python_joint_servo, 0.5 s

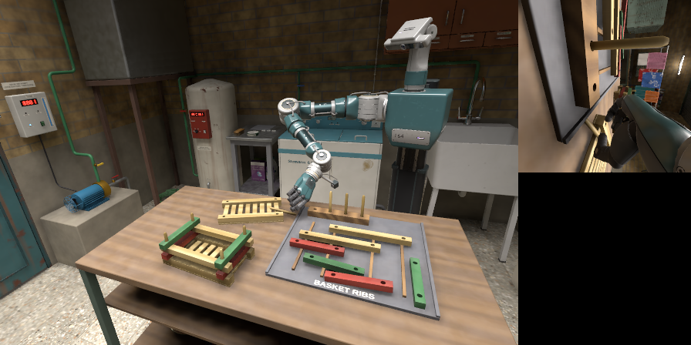R joints 91 67 -124 125 4 -63 45, 515 -285 898, 41 -61 -68, 83 55 0, 12, tips 17 28 106, 17 66 108, 6 43 74, -10 40 66, -22 39 60. Torso joints 706. Base. Camera 1298 237 1427, -71 -60 -38, -62 78 -6
arm.servo_j([1.582, 1.166, -2.172, 2.182, 0.067, -1.100, 0.793])
arm.gripper.move(0.012)
arm.move_thumb(0.017, 0.028, 0.106)
arm.move_index(0.017, 0.066, 0.108)
arm.move_middle(0.006, 0.043, 0.074)
arm.move_ring(-0.010, 0.040, 0.066)
arm.move_little(-0.022, 0.039, 0.060)
torso.move(0.706)
base.move(0.000, 0.000, 0.000)

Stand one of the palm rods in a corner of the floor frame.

arm.servo_j([1.542, 1.156, -2.172, 2.138, 0.028, -1.071, 0.823])
arm.move_thumb(0.018, 0.028, 0.106)
arm.move_middle(0.006, 0.044, 0.075)
arm.move_ring(-0.010, 0.040, 0.065)
arm.move_little(-0.021, 0.039, 0.060)
